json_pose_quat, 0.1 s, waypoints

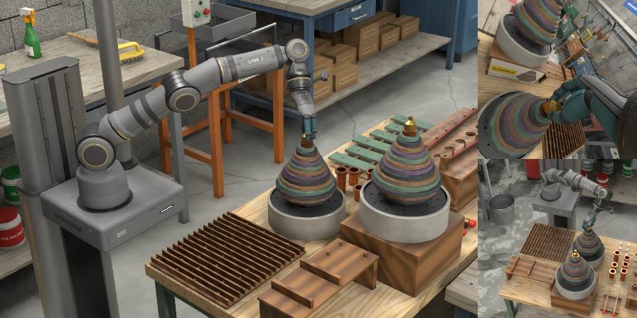R 457 375 257, 0 0 -100, 76 -65 0, 17, tips 7 23 104, 20 51 104, 5 54 105. Base. Camera 1501 -949 1089, -62 63 -47, 73 68 -4
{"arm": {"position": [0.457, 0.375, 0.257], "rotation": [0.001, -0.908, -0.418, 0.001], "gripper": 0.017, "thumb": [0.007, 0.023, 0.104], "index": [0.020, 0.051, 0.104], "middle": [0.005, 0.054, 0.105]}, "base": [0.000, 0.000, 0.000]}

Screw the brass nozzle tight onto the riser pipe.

{"arm": {"rotation": [0.000, -0.903, -0.430, 0.001], "gripper": 0.002, "thumb": [0.016, 0.044, 0.097], "index": [0.018, 0.047, 0.103], "middle": [0.004, 0.044, 0.101]}, "base": [0.000, -0.001, 0.000]}
